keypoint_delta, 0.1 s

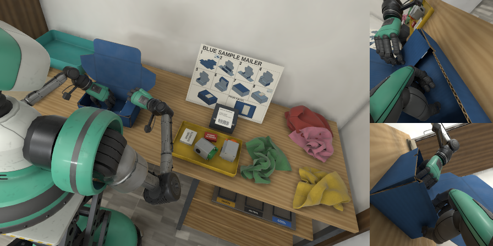R -125 787 801, -19 71 67, -88 -42 20, 35, tips 15 22 124, 21 73 125, 4 72 125, -12 73 122, -27 75 109. L -281 836 798, 5 98 21, -98 1 19, 31, tips 15 -24 124, 21 -70 125, 4 -70 125, -13 -70 122, -27 -72 109. Base. Camera 854, 10 75 66, 99 -14 0

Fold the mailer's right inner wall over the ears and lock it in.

R486510505524500495527518494t500500500i500499500r500500500l500499500 L503510500487499502505501498t500500500i502482501m500500500r500501500l500500500 B500500500
